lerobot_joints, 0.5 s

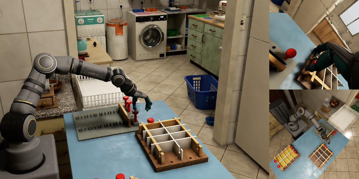R joints -62 46 -60 90 50 31 -13, 593 165 121, 4 -1 -100, 100 2 4, 42, tips 13 12 105, 20 66 105, 5 67 106. Torso joints 578. Base. Camera 190 -1015 752, 28 88 -39, 95 -31 -2
{"j1.pos": -61.8, "j2.pos": 45.7, "j3.pos": -60.4, "j4.pos": 89.6, "j5.pos": 50.1, "j6.pos": 31.1, "j7.pos": -13.2, "grip.pos": 52, "thumb_x.pos": 12.6, "thumb_y.pos": 12.0, "thumb_z.pos": 104.8, "index_x.pos": 19.9, "index_y.pos": 66.4, "index_z.pos": 105.4, "middle_x.pos": 5.0, "middle_y.pos": 66.9, "middle_z.pos": 105.5, "t1.pos": 578.0, "forward.pos": 0.0, "left.pos": 0.0, "turn_left.pos": 0.0}

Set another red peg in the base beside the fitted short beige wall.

{"j1.pos": -66.1, "j2.pos": 56.8, "j3.pos": -61.4, "j4.pos": 70.9, "j5.pos": 48.3, "j6.pos": 40.6, "j7.pos": 0.3, "grip.pos": 52, "thumb_x.pos": 12.7, "thumb_y.pos": 12.1, "thumb_z.pos": 104.8, "index_x.pos": 19.9, "index_y.pos": 65.9, "index_z.pos": 105.3, "middle_x.pos": 5.0, "middle_y.pos": 66.9, "middle_z.pos": 105.5, "t1.pos": 577.1, "forward.pos": 0.0, "left.pos": -0.1, "turn_left.pos": 0.0}
